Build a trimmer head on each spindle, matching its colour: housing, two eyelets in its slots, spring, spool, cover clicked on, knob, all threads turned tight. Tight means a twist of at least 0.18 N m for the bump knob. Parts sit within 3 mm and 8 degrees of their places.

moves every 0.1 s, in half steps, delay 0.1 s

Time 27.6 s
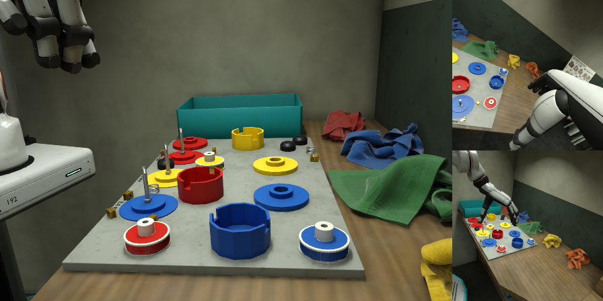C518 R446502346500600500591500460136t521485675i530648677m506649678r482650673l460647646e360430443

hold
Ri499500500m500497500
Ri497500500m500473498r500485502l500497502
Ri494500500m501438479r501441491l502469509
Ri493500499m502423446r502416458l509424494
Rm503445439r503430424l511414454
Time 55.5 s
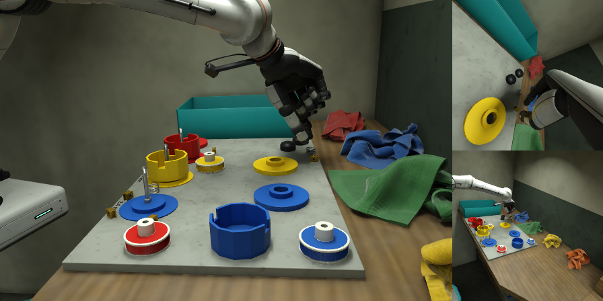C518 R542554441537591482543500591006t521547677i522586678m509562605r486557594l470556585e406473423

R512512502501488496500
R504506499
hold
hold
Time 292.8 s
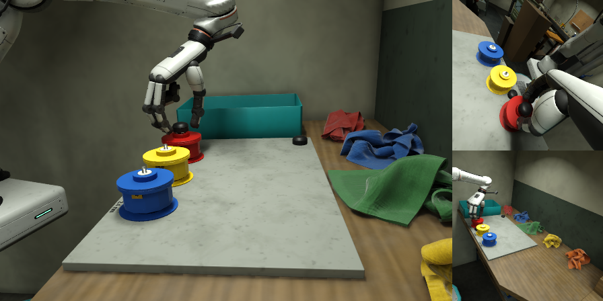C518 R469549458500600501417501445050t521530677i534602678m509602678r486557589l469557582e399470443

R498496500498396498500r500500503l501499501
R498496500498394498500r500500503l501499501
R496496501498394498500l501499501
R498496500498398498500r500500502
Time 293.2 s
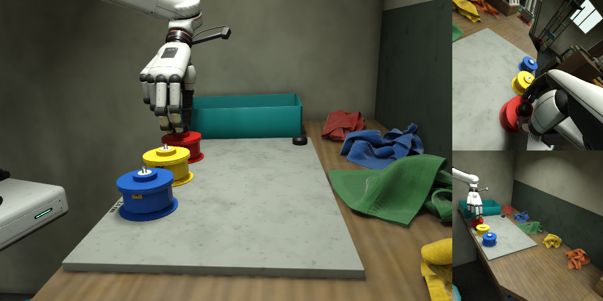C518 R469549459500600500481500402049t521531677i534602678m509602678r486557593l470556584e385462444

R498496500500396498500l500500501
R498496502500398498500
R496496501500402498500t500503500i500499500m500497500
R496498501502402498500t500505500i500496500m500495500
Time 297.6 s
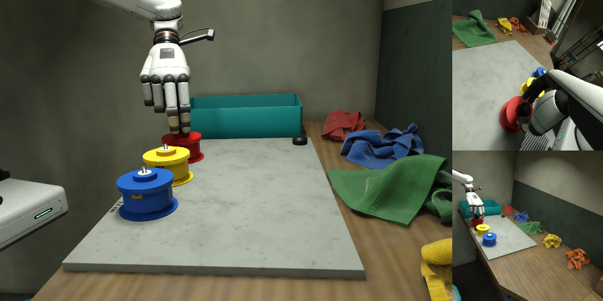C518 R470549459500600500518500402050t521531677i534602678m509602678r486557594l470555584e376457441

R496496501500402498500t500502500i500499500m500498500
R498498500502402498500t500506500i500495500m500494500
R498496498502404498500
R496496499501432496500t500505500i500495500m500494500
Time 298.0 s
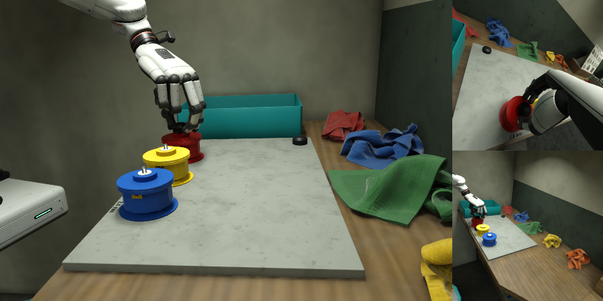C518 R469549459499600500581501441043t521534677i534599678m509598678r486557594l470556585e357451429

R498496498501472496500t500504500i500495500m500494500
Rt500499500i500495500m500494500
R500498498502500498500i500495500m500494500
Ri500495500m500500499
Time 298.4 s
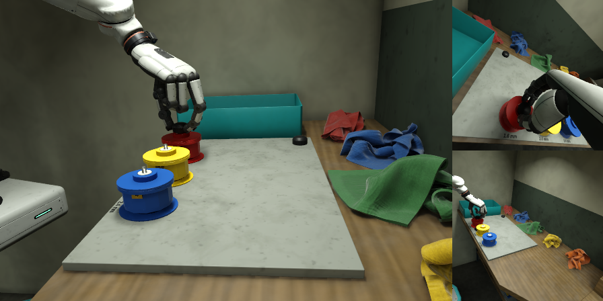C518 R469549459501600500591499460035t522536677i534593678m509592679r486557594l470556585e349451425

Ri500495500
R498498498500530500500t500505499i500499499m500496498r500500499
R498498498500570502500t500510498i499497499m500493499r500500496l500500497
R498500500500592502500t501511498l501501496
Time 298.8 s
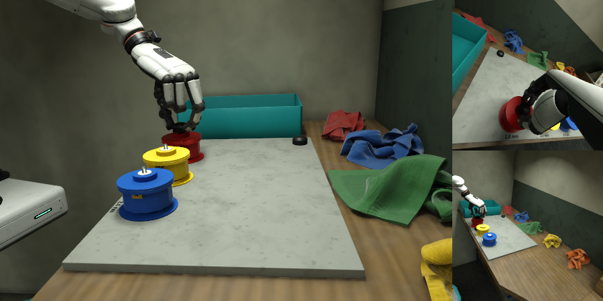C518 R469549459501600501579500438033t521537677i534592678m509591678r486557593l470556584e354451428

R500500500498598500500t501511498i499495499m499493498r500500496
R500500500498600500500t501513497i499494498m499492497r500500496l501501496
R500500500500604502500t501514497i499493498r500500496
R500500498500602502500t502515497m500492497r500500496l501501497
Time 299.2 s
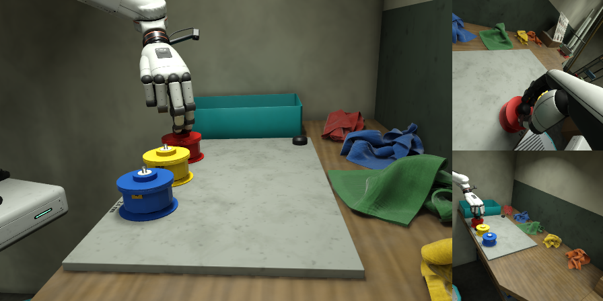C518 R469549459502600500524500403032t521537676i534591678m508591678r486557588l470557579e368454437

R500500498500604502500r500501496l500501497
R500500498501604504500m500492497r499501496l500501497
R500500498501604504500r499501496l500501497
R500500498500604502500
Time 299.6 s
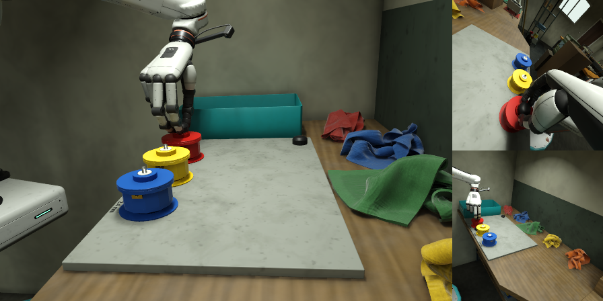C518 R469549459501600500448500415032t521537677i534591678m509590678r486558583l470558576e388463445

R500500498502602502500r500501497l500501497
R500500498502600502500
R500500498502594500500m500491497r500502498
R500500498502590500500t501509498i499496499m500494498r500501500
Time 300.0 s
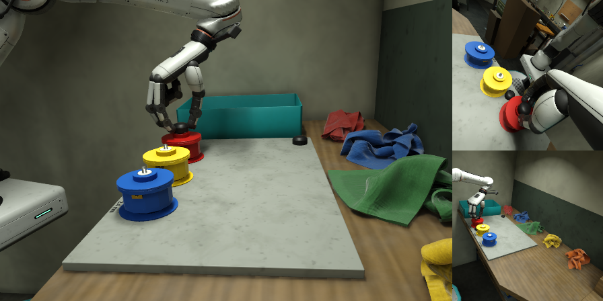C518 R469549459501600499402500483031t521538677i534591678m509591678r486559580l469559572e402472441

R497500496502588500500t500502500i500499500m500499500r500500501l500500501
R497500496504582499500t500499500i500501500m500501500r500499501
R499498496504558499500t500499500i500502500m500502500
R499498496504524499500t501498500i500502500m500502500
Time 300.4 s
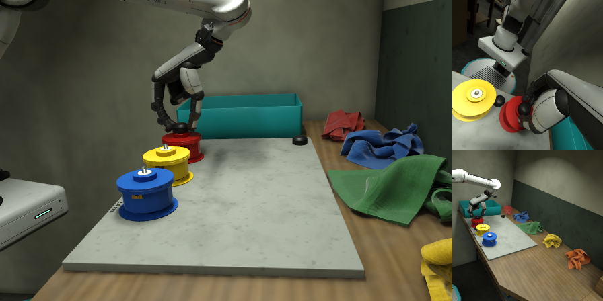C518 R469549459500600499408500539035t520536677i534592678m509593678r486559581l469559573e401470434

R498498498502482498500t501498500i500503500m500502500
R498498498502442498500t501494500i500508500m500508500r500499503l501498503
R498500500500422500500i500508500m500510499r500499506l501498504
R500500500498416500500t500497500i500506500m500507499r500499505l502496505
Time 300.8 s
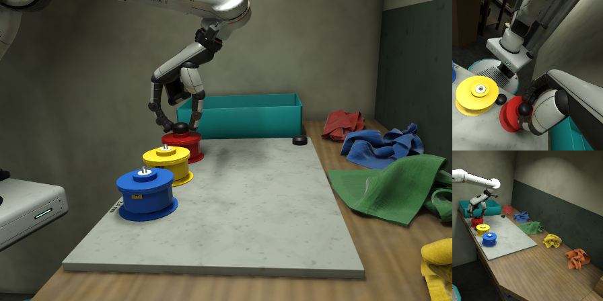C518 R469549458501600501401501514045t521532677i534598678m509598678r486558583l469558575e402470436

R500500500498412500500m500502500r500499508l501497505
R498498500498406500500l501498504
R496498501498398500500m500499500r499501505
R498498500496396501500r500500503l500500502
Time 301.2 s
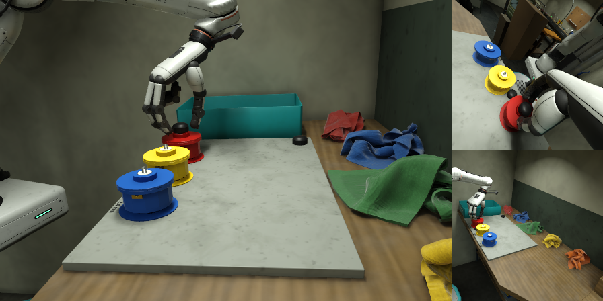C518 R469549458500600501420501440050t521530677i534602678m509603678r486557592l470555581e397469444

R498498500496396499500r500500502l500500502
R498496500498396498500l500500502
R498496500498396498500l501501502
R498496500498398498500
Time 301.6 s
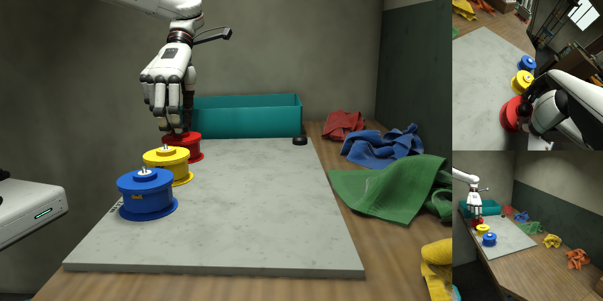C518 R469549458500600500487500401050t521530677i534602678m509602678r486557594l470555584e381460443

R498496502500398498500l500501501
R498496502500398498500
R498496500500400498500t500502500i500498500m500499500
R496496501502400498500t500506500i500495500m500495500
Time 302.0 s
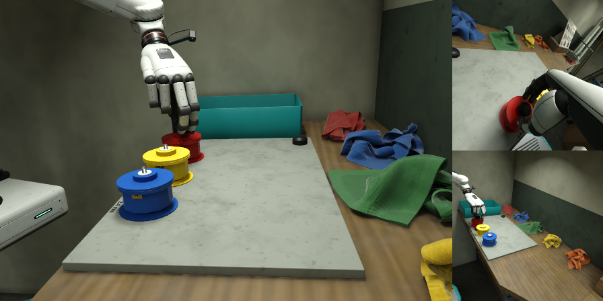C518 R470549459500600500552500414050t521530677i534602678m509602678r486557594l470556585e366454436

R496496499502402498500i500495500
R496496499501426496500t500505500i500495500m500495500
R498496498501468496500t500504500i500495500m500495500
Rt500504500i500495500m500495500
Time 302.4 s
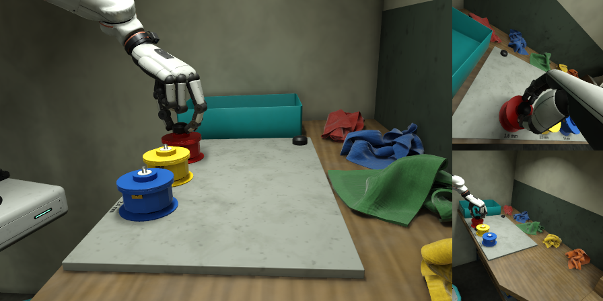C518 R469549459500600500591500459038t521536677i534596678m509597678r486557594l470556585e350451426

Rt500499500i500494500m500495500
Ri500494500m500495500
R500498498500526500500t500506499i499498499m500499499
R498500498500566500500t501513497i499497498m500498498r500501497l501500497
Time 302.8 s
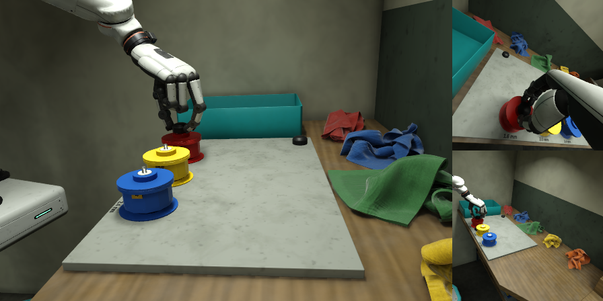C518 R469549459501600501591499457034t521535677i534591679m509592678r486557594l470556585e349451425

R498500500500592500500t501518496i499495498m500495498r500500496l501501496
R500498498500600500500i499493498m500494498r500500496
R502498498498600502500r500500496l501501496
R502498498498602502500r500500496
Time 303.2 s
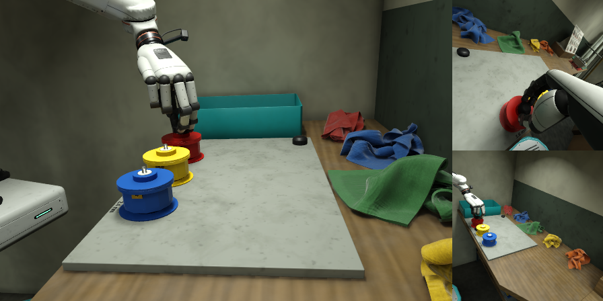C518 R469549459502600501544500410032t521539677i534591678m509592678r486557589l470557581e362452433

R499500496498604502500t502516496r500500496l500501497
R499500496500604502500r499501496l500501497
R499500496500604502500
R499498496500602502500t503516496r500501496l500501497
